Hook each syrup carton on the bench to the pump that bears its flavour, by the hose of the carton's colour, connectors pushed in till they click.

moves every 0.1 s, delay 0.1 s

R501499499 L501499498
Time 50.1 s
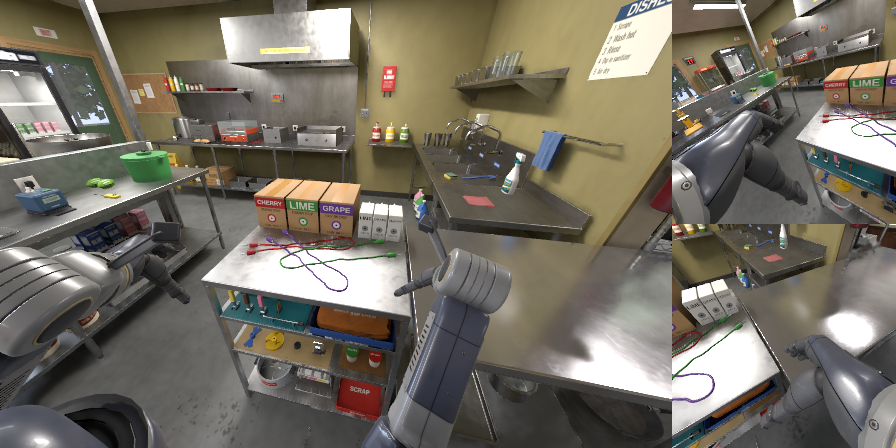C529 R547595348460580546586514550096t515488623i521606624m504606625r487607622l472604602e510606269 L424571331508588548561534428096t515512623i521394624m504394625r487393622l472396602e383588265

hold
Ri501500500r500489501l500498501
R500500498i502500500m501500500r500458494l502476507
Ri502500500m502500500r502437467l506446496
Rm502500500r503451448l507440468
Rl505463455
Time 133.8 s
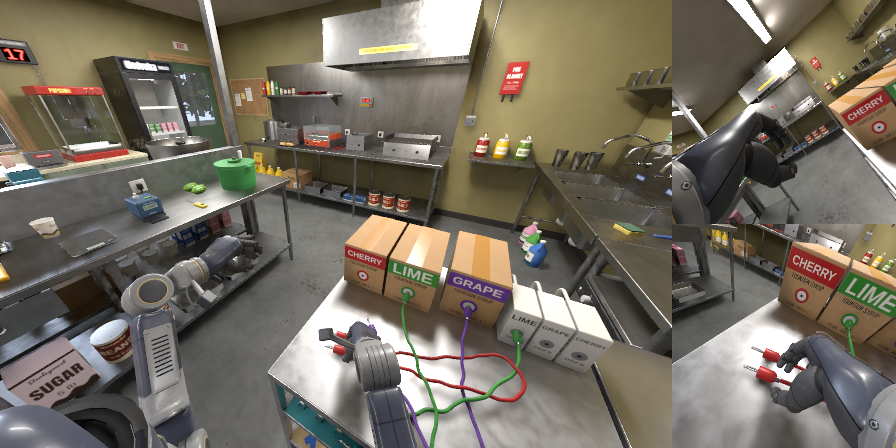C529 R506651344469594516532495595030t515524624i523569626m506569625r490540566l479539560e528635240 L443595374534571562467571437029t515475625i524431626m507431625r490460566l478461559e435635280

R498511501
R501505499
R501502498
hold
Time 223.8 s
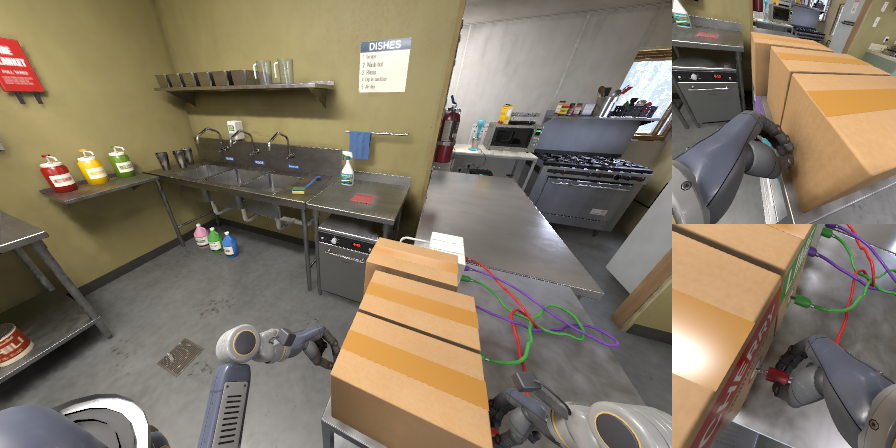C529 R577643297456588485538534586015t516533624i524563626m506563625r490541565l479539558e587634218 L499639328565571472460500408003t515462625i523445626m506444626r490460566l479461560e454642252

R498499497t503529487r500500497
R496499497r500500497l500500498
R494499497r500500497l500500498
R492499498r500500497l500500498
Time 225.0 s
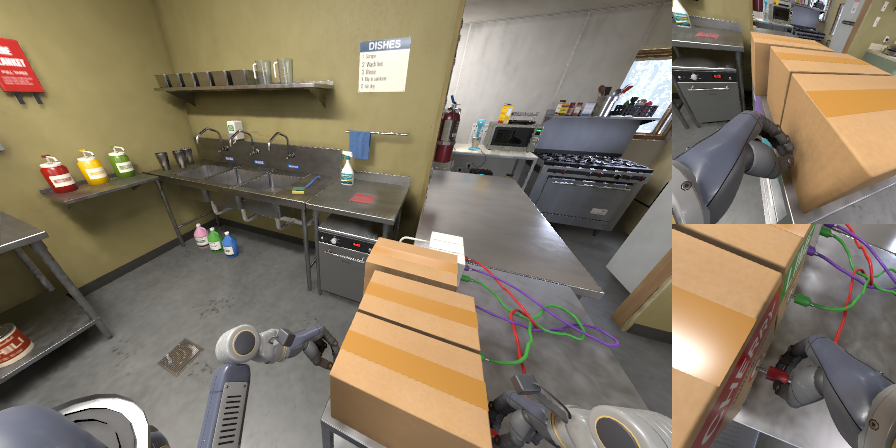C529 R577643296456589485539534586014t516535623i524564626m507563625r490542557l478542551e585634217 L499639328565571472460500408003t515462625i523445626m506444626r490460566l479461560e454642252

R494499497
R493499498
R491499499
R490499499
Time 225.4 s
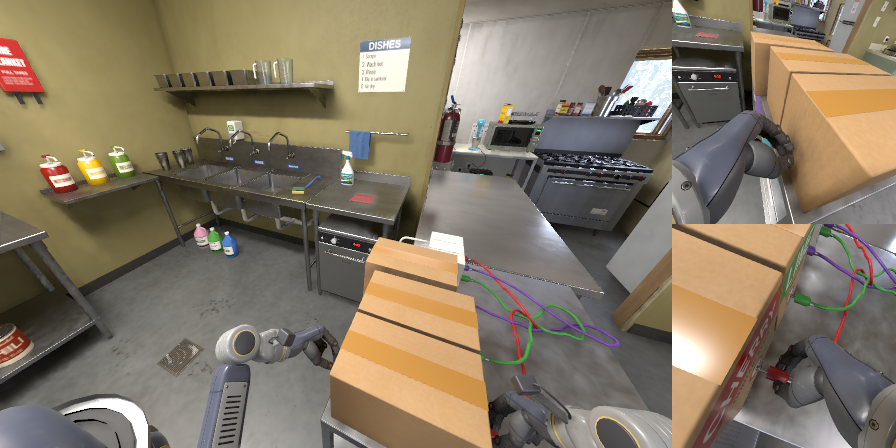C529 R576643296456589485540534585014t516535623i524564626m507564625r490543556l478542551e585634218 L499639328565571472460500408003t515462625i523445626m506444626r490460566l479461560e454642252

R490499499
hold
hold
hold
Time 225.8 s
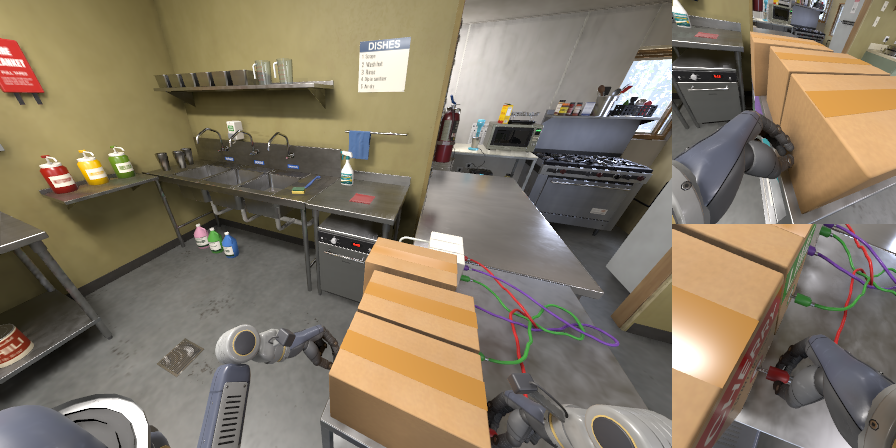C529 R576643297456589485540534585014t516534623i524563626m507564625r490543556l478542551e585634218 L499639328565571472460500408003t515462625i523445625m506444626r490460566l479461560e454642252

hold
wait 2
Li501499500
hold
R496499498500503500500
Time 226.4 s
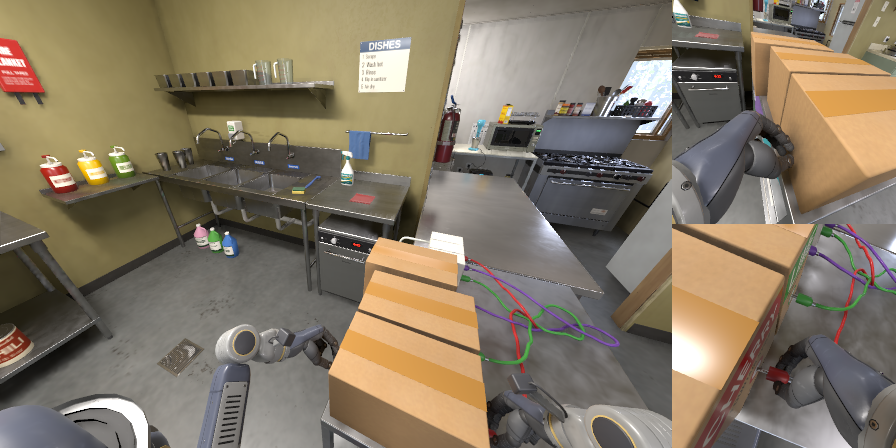C529 R575643296456589485539534585014t515534623i524563626m507564625r490543556l478542551e585635218 L499639328565571472460500408003t515462625i524445625m506444626r490460566l479461560e454642252

R498499497500507500500
R498499497500506500500
R498499497500504500500
R497499498
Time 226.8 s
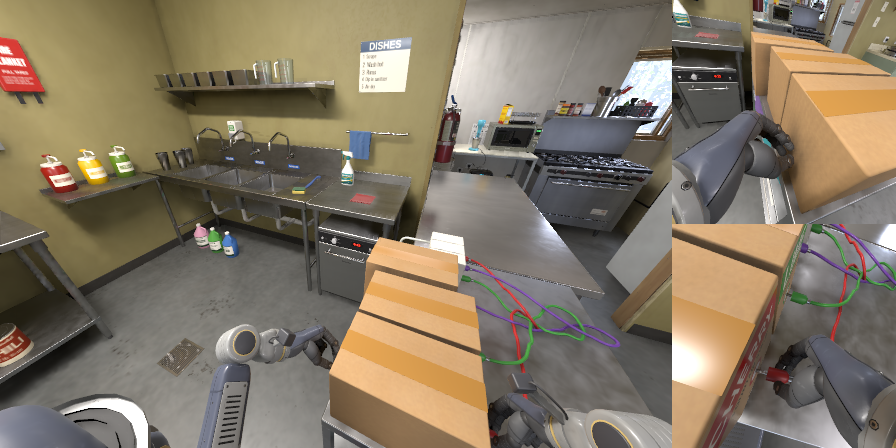C529 R576643296455589489547534582014t515534623i524563626m507564625r490543556l478542551e583636217 L499639328565571472460500408003t515462625i524444625m506444626r490460566l479461560e454642252

R495499499
R494499500
R493499500 Li500499500
hold
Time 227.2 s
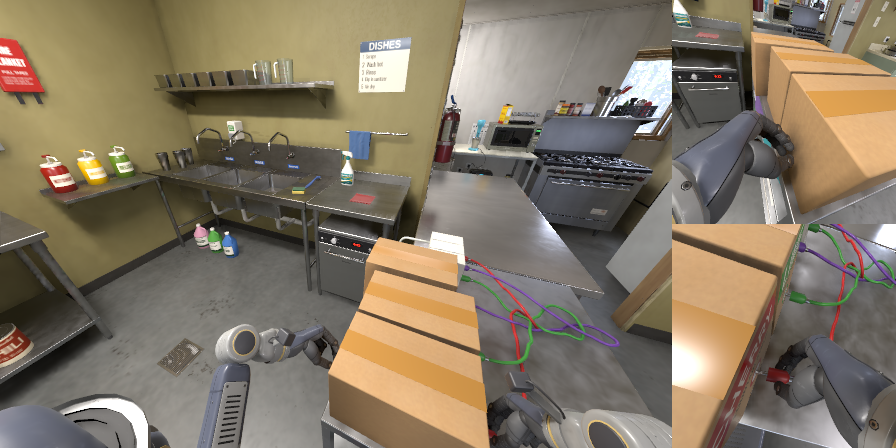C529 R575643296455589489548534581014t514534623i524562625m507564625r490543556l478542551e582636218 L499639329565571472460500408003t515462625i524445625m506444626r490460566l479461560e454642252

hold
hold
R498499498
R501499498e504498498 Li500498501
R503499497
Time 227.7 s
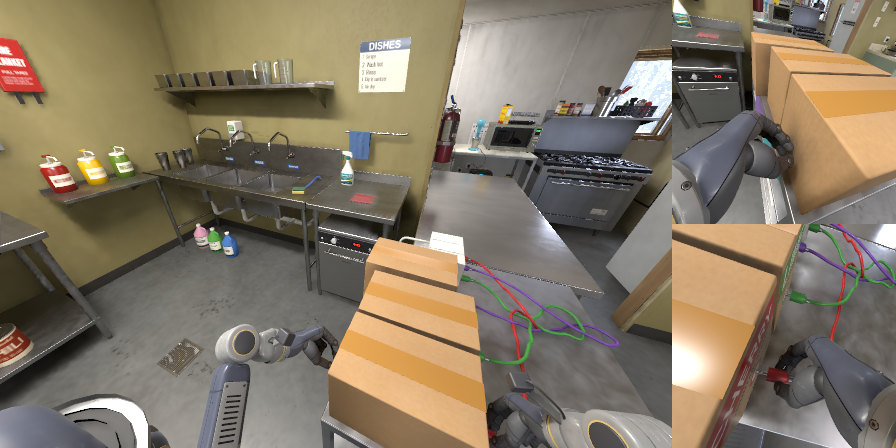C529 R576643296455589489547534581014t515534623i524563626m507564625r490543556l478542551e583635217 L499639328565571472460500408003t515462625i524444625m506444626r490460566l479461560e454642252

R504500497
R504500497
Li500501500
R503499497
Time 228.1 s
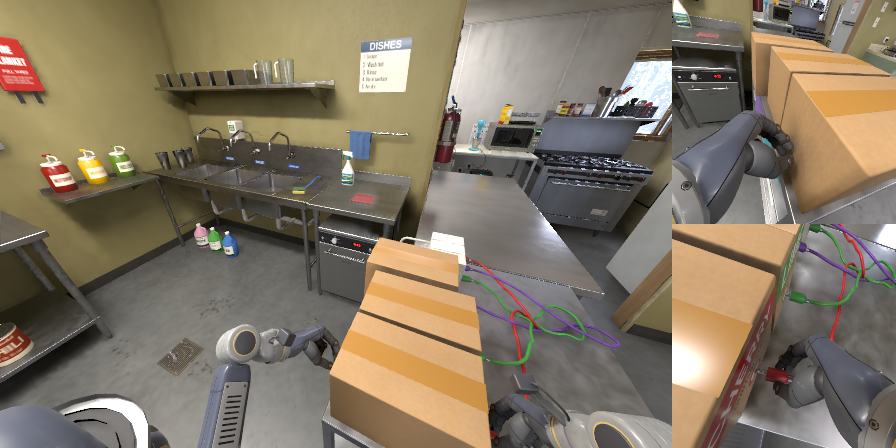C529 R577643296455589489547534582014t515534623i524563626m507563625r490543556l478542551e584635217 L499639328565571472460500408004t515462625i523443626m506444626r490460566l479461560e455642252

hold
hold
hold
Rt505527488m498483492
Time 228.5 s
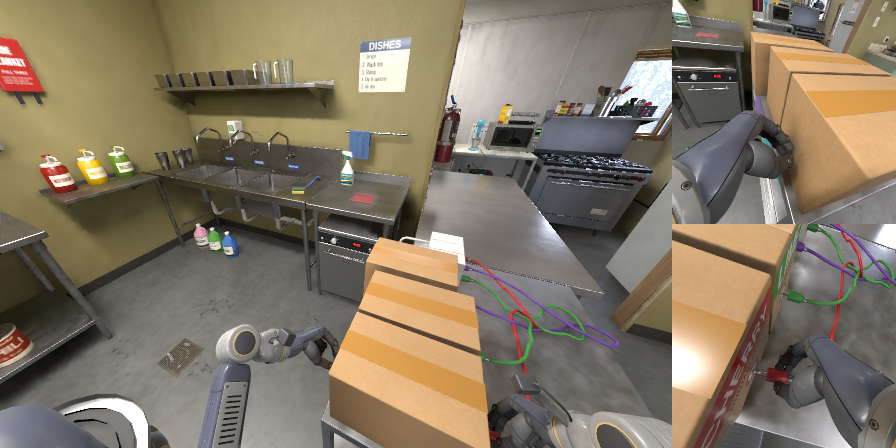C529 R577643296455589489547534582014t514534623i524562625m507564625r490543556l478542551e583635217 L499639328565571472460500408003t515462625i523444626m506444626r490460566l479461560e454642252

hold
R499499498500501500500
R499499496500505500500
R498499495500508500500
R498499494500509500500
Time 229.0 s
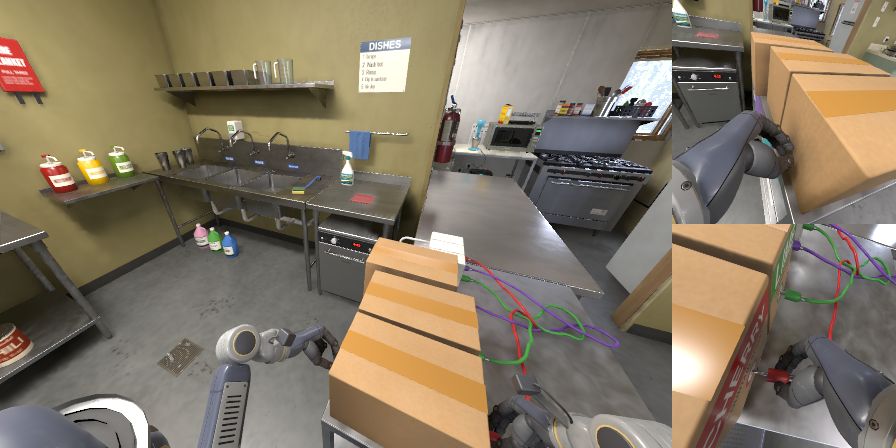C529 R577643295455589492552534578014t514534623i524562625m506564625r490543556l478542551e581636216 L499639328565571472460500408003t515462625i523444626m506444626r490460566l479461560e454642252

R498499495500508500500
R498499496
hold
Rt507527488
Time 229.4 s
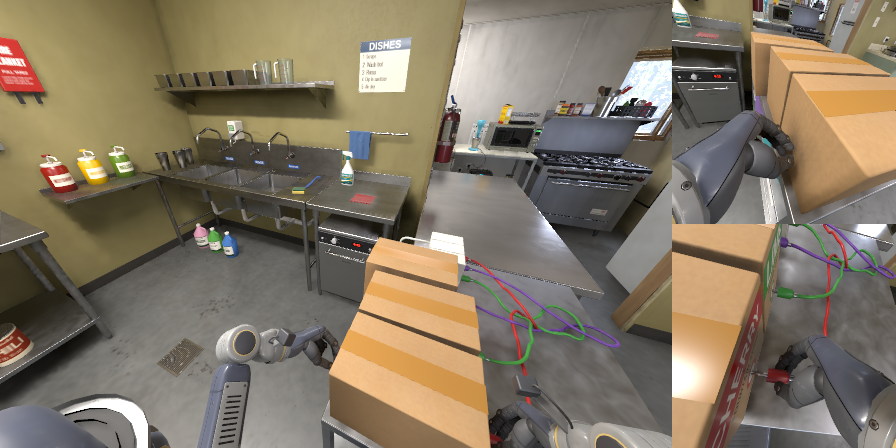C529 R577643294454589495557534575014t513534623i524562625m506564625r490543556l478542551e578637216 L499639328565571472460500408003t515462625i523444626m506444626r490460566l479461560e454642252

hold
hold
R498499498500502500500t507522491i497484494m499486494 L496499498500502500500
R498499497500504500500t507519493i497485495m499488495 L494499498500503500500
R498499497500505500500t507516495i498487496m500489496 L495500496500502500500
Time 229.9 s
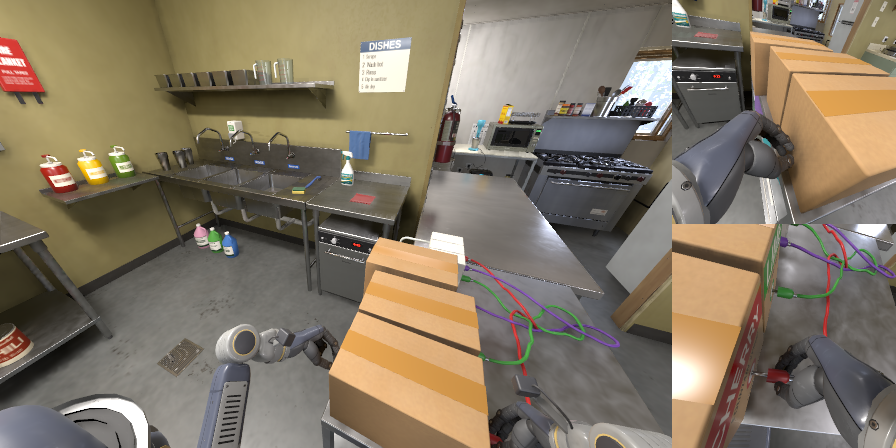C529 R576643294454589496558534574014t513534623i524562625m506564625r490543556l478542551e577638216 L498639328564571470458500409003t515462625i523444626m506444626r490460566l479461560e454642253

R498499497500504500500t507514496i498488496 L496500493
R497499498t507513496m500490496 L496499490
R495499499t507513496m499491496 L495499488
R494500500t507512496i498489496 L495499488
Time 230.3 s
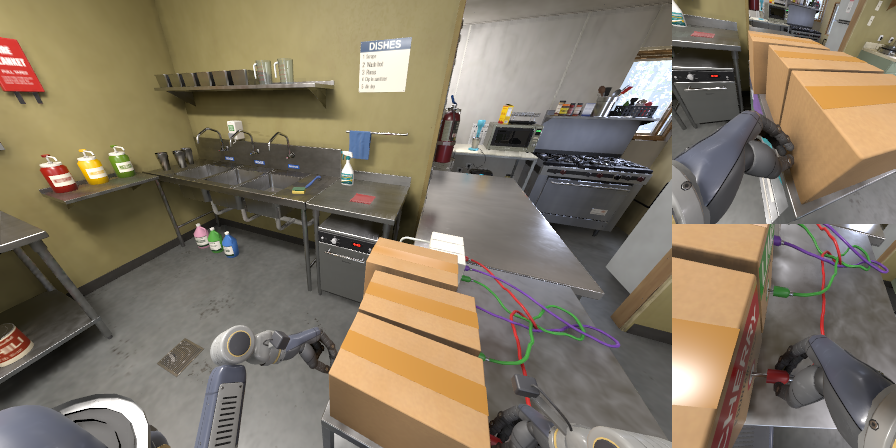C529 R576643294454589498561534571015t514533624i524562626m506564625r490543556l478542551e575638216 L497639325564571470457500410003t515462625i523444626m506444626r490460566l479461560e456641250

R494500501m500491497 L496500489
R493499501t507511497 L496500491
R492499501i498490497m500492497 L497500494
Rt508511497 L497499497
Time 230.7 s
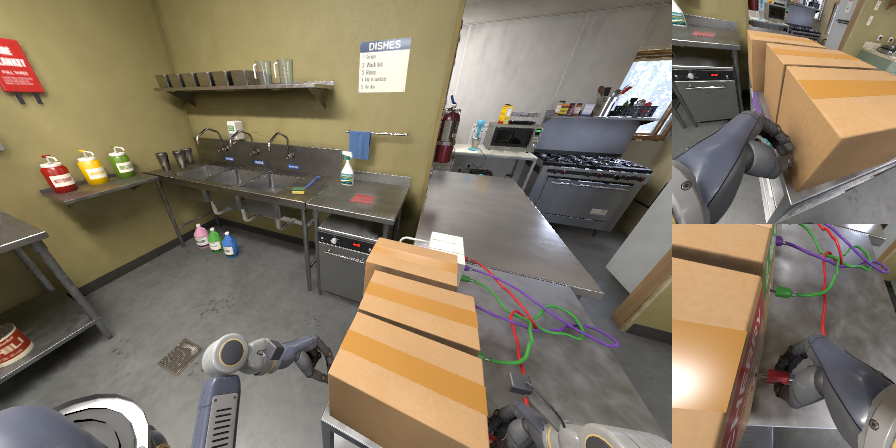C529 R575643295454589498562534571015t513533624i524562625m506564625r490543556l478542551e575638217 L495639321564571470457500410003t515462625i523444626m506444626r490460566l479461560e457641247

R493499500
L498500499
hold
hold
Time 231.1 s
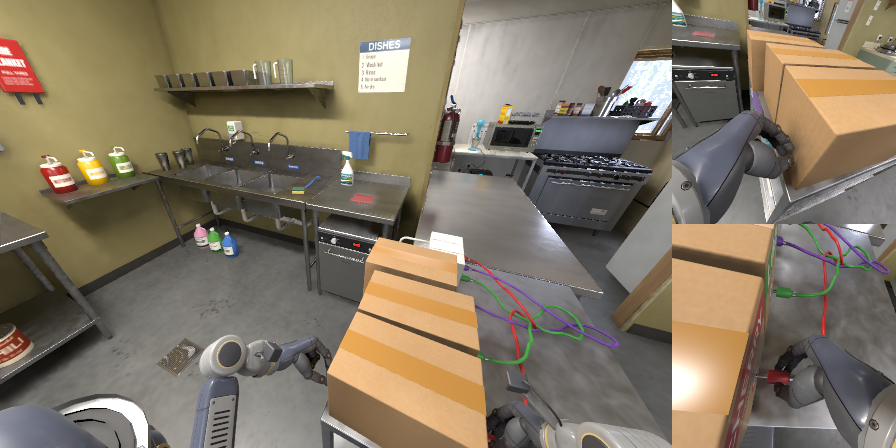C529 R574643295454589498562534571015t513533624i524562626m506565625r490543556l478542551e575638217 L495639321564571470457500410003t515462625i523444626m506444626r490460566l479461560e457641247

R496499498500502500500t509514496i497488496m499489496 L495500495
R498499497500505500500t510524490i496483493m499484493l500500501 L493500491500501500500
R498499497500505500500t510529487i496481492m499482492 L493499489
R498499497500504500500t511529487 L494499490
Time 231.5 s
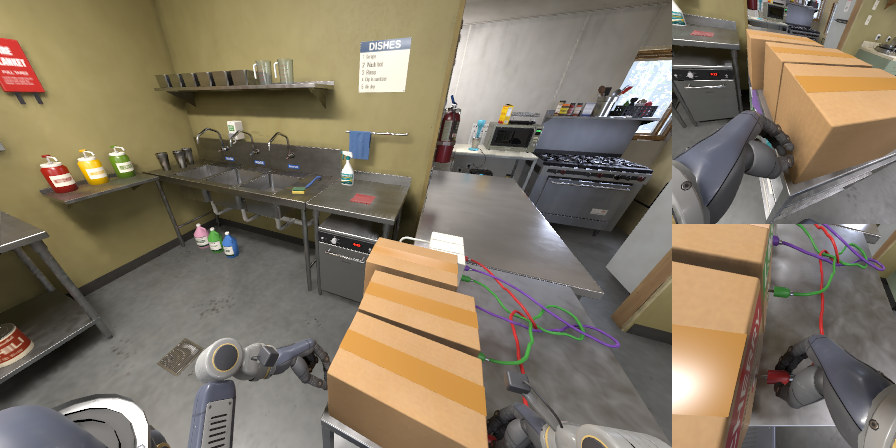C529 R575643294454589500565534568014t513534623i523561626m506564625r490543556l478542551e574639216 L493639318564571469457500410003t515462625i523444626m506444626r490460566l479461560e459641244

R497499497500503500500l501500500e498501499 L497500493
R495500498e499500499 L500500497
R495499500 L502500498
R494498502 L502500498
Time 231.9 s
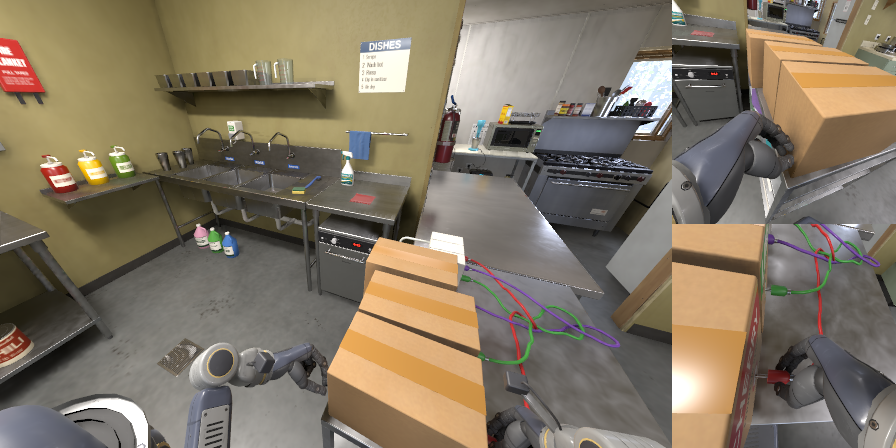C529 R574643294454589501567533566014t513534623i523562626m505564625r490543556l478542551e573639216 L493639316564571469457500410003t515462625i523445625m506444626r490460566l479461560e460640243

R493499503 L503500497
R492500503 Li501498500
R491501502 L503500496
R490502501 Li502496501
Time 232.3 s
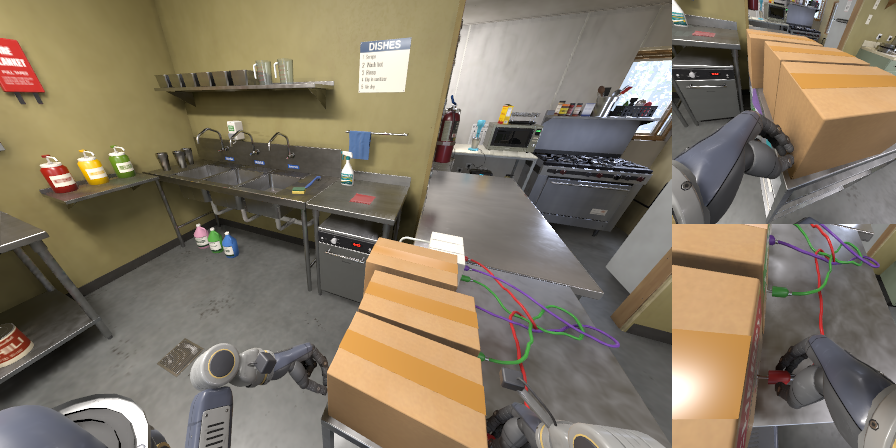C529 R573643295455589501567533566014t512534623i523561626m505564625r490543556l478542551e574639217 L493639316564571470457500410002t515462625i523447624m506444626r490460566l479461560e460640242

R494500499 L502499497
R496499499 L500499498i502495502
hold
Li502494502
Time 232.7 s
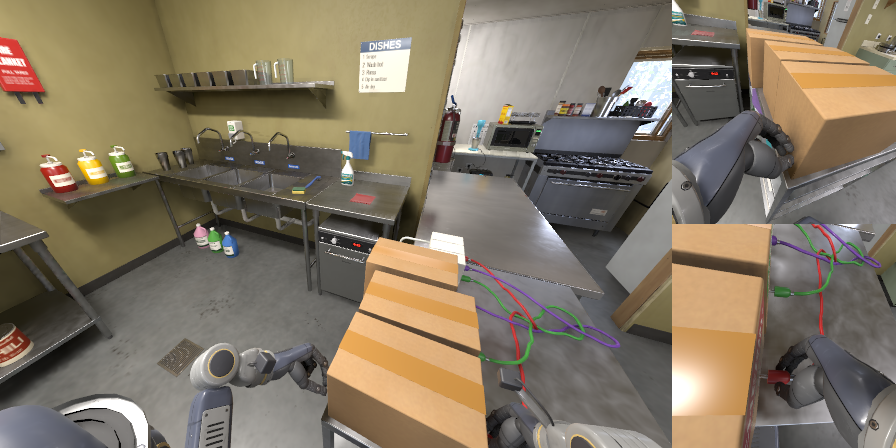C529 R573643295455589501567533566014t513534623i523562626m505564625r490543556l478542551e574639217 L493639316563571469457500410002t515462625i524446625m506444626r490460566l479461560e460640243

hold
Li502494502
Rt513533483i497478490m500479490
R496499498t514542476i497473487m500475487 L503499497
R494499498t514543474i497472486m499474486 L504499497i502493503
R492499499 L505499496
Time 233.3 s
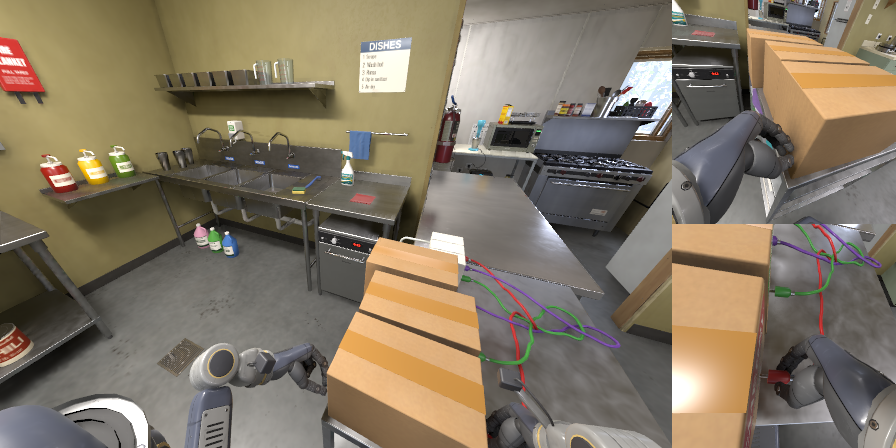C529 R572643295455589501567533566013t513534623i522562626m505564625r490543556l478542551e574639217 L493639316564571470457500410002t515462625i523446625m506444626r490460566l479461560e460640242

R489499500 L506499495i502492503
R486499502i495471485 Li502490503
R484499504t508543473i495474488m499476488 L506500495
R483500504 Li503488503
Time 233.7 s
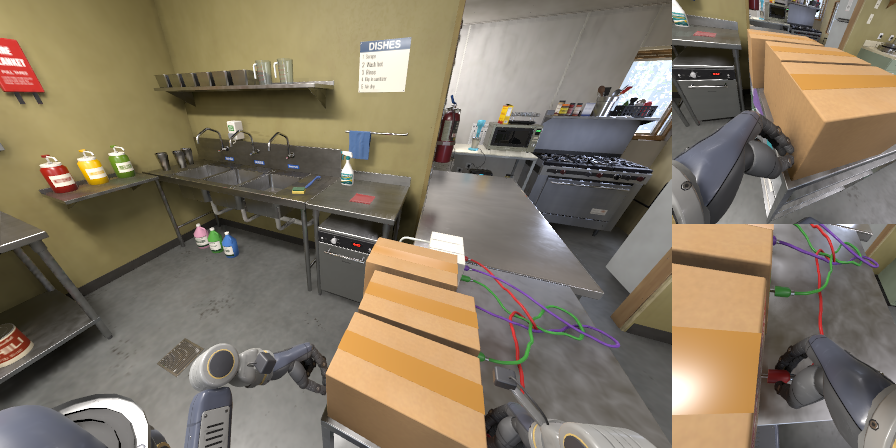C529 R571643296456590501569533565013t512536623i523562626m504565625r490543556l478542551e574639218 L493639317563571470458500409001t515462625i522449624m506444626r490460566l479461560e460640242

R483501502 Li504486503
R484500500t512539476i496472487m505475487 Li504485504
R484499500 L506500495i505484504
R485498501 Li505483505
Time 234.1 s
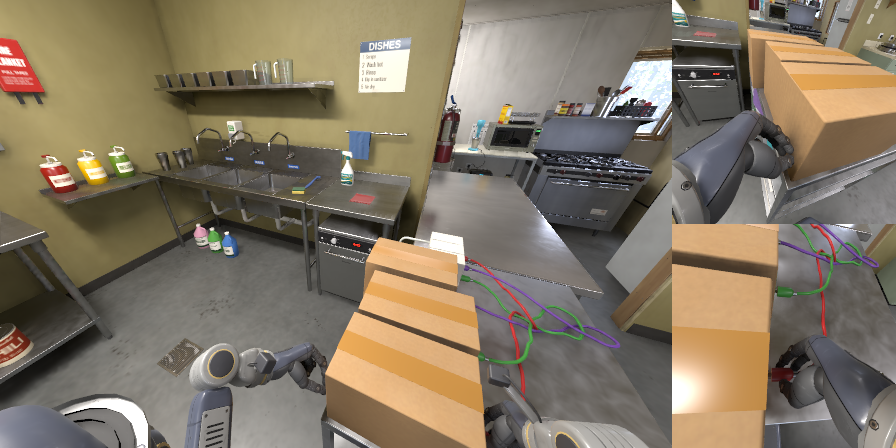C529 R569643296456590502569533564010t509541620i524565626m501567626r490543556l478542551e573639218 L493639317563571470458500409001t515462625i522449623m506444626r490460566l479461560e460640242

R485498503 Li505482505
Li506481505
R486500502 Li506480505
R491501501 L502500497i506478505
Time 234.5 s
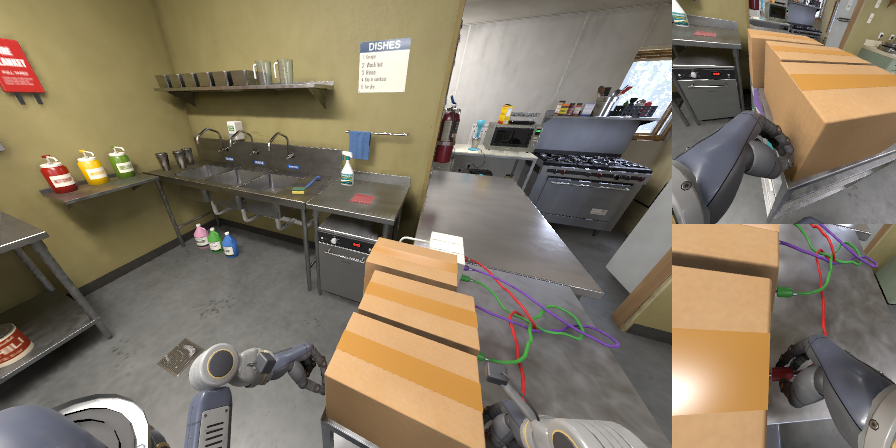C529 R569643296456590502570533564010t509541620i524566626m501567626r490543556l478542551e574639218 L492639317563572470458500409000t515462625i523450623m506444626r490460566l479461560e460640243

R496501501 L498499499i507477505
R497500501 L499499500i506478505
R496500501 Li505483503
Li503488502
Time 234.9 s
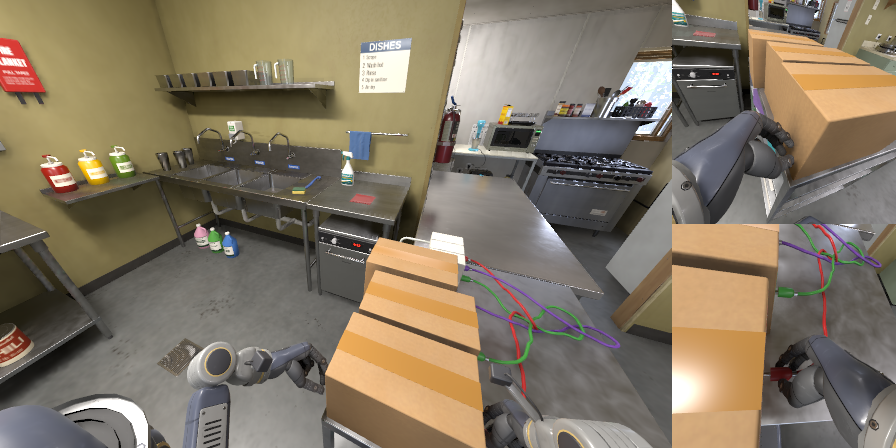C529 R570643297455589501568533565010t510541621i525565626m502566626r490543556l478542551e575639218 L492639317564571470457500410007t515462625i526437627m506444626r490460566l479461560e460640244

Li503490502
Rt508529485i496477492m503479490 L502500498t500503500i502489501m500497500
R496500500t502511496i499492498m502493498 L499500498500499500500i502490501
R497499499t500499500i500501500m499500500 L496500499500498500500i501491501
R498499499500500500500t500498500i499502500m499502500 L495500500i500496500
